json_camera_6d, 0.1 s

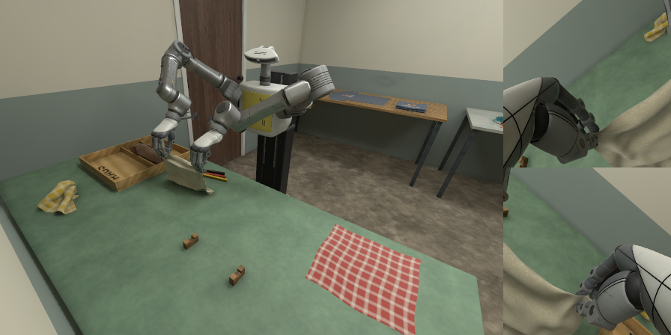R -365 -57 961, -10 92 37, -45 29 -85, 0, tips 18 47 132, 27 60 136, 7 58 135, -11 52 131. L -197 0 869, -12 92 38, 61 -23 75, 0, tips 18 -46 133, 26 -60 135, 6 -57 134, -11 -53 132. Base. Camera 1410, 3 -87 -50
{"right": {"position": [-0.365, -0.057, 0.961], "rotation": [0.889, 0.253, -0.381, -0.446, 0.293, -0.846], "gripper": 0.000, "thumb": [0.018, 0.047, 0.132], "index": [0.027, 0.060, 0.136], "middle": [0.007, 0.058, 0.135], "ring": [-0.011, 0.052, 0.131]}, "left": {"position": [-0.197, 0.000, 0.869], "rotation": [-0.780, -0.327, 0.533, 0.613, -0.235, 0.754], "gripper": 0.000, "thumb": [0.018, -0.046, 0.133], "index": [0.026, -0.060, 0.135], "middle": [0.006, -0.057, 0.134], "ring": [-0.011, -0.053, 0.132]}, "base": [0.000, 0.000, 0.000]}

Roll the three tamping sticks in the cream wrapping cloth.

{"right": {"position": [-0.378, -0.033, 0.955], "rotation": [0.889, 0.254, -0.380, -0.446, 0.295, -0.845], "gripper": 0.000, "thumb": [0.020, 0.071, 0.120], "index": [0.021, 0.041, 0.128], "middle": [0.006, 0.051, 0.131], "ring": [-0.011, 0.052, 0.131]}, "left": {"position": [-0.210, 0.024, 0.863], "rotation": [-0.780, -0.327, 0.533, 0.613, -0.234, 0.754], "gripper": 0.000, "thumb": [0.021, -0.070, 0.120], "index": [0.022, -0.043, 0.128], "middle": [0.006, -0.049, 0.130], "ring": [-0.011, -0.053, 0.132]}, "base": [0.000, 0.000, 0.000]}
